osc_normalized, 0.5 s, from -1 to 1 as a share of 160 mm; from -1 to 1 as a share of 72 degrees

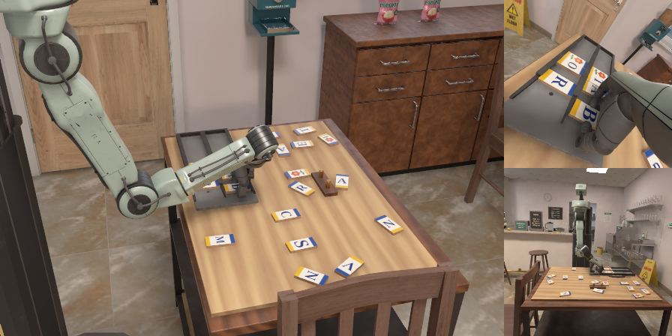R 457 273 23, -9 0 -100, -18 98 1, 19, tips 22 30 128, 23 81 130, 8 54 76, -14 51 68. Base. Camera 470 -1107 944, 2 85 -52, 100 -1 1

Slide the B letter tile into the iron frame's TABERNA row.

[-0.046, 0.184, 0.000, 0.000, 0.000, 0.000, 0.94, 0.000, 0.000, 0.000, 0.000, 0.000, 0.000, 0.000, 0.000, 0.000, 0.000, 0.000, 0.000, 0.000, 0.000, 0.000]
